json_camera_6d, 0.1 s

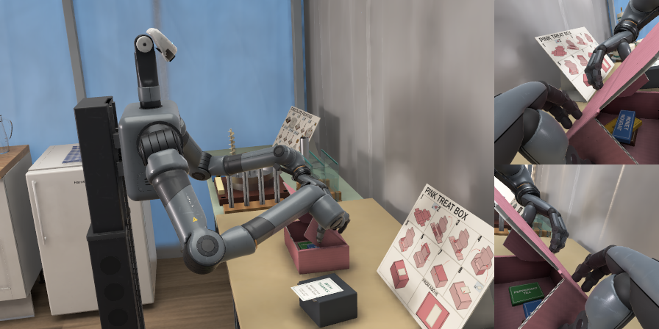R 240 204 1637, -12 71 69, 59 -52 62, 58, tips 16 11 123, 27 88 124, 6 84 125, -16 81 121. L 222 155 1803, -2 97 -23, -73 14 67, 57, tips 17 -10 124, 27 -85 125, 6 -81 125, -15 -78 121. Base. Camera 1562, -6 -96 -28
{"right": {"position": [0.240, 0.204, 1.637], "rotation": [-0.801, -0.481, 0.357, 0.587, -0.515, 0.624], "gripper": 0.058, "thumb": [0.016, 0.011, 0.123], "index": [0.027, 0.088, 0.124], "middle": [0.006, 0.084, 0.125], "ring": [-0.016, 0.081, 0.121]}, "left": {"position": [0.222, 0.155, 1.803], "rotation": [-0.683, -0.184, -0.707, -0.730, 0.142, 0.668], "gripper": 0.057, "thumb": [0.017, -0.010, 0.124], "index": [0.027, -0.085, 0.125], "middle": [0.006, -0.081, 0.125], "ring": [-0.015, -0.078, 0.121]}, "base": [0.000, 0.000, 0.000]}

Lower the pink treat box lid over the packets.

{"right": {"position": [0.229, 0.204, 1.639], "rotation": [-0.806, -0.481, 0.345, 0.578, -0.511, 0.636], "gripper": 0.058, "thumb": [0.017, 0.011, 0.123], "index": [0.027, 0.085, 0.125], "middle": [0.006, 0.084, 0.124], "ring": [-0.016, 0.081, 0.121]}, "left": {"position": [0.208, 0.155, 1.802], "rotation": [-0.677, -0.182, -0.713, -0.736, 0.144, 0.661], "gripper": 0.055, "thumb": [0.018, -0.011, 0.124], "index": [0.027, -0.082, 0.125], "middle": [0.006, -0.082, 0.125], "ring": [-0.016, -0.078, 0.121]}, "base": [0.000, 0.000, 0.000]}
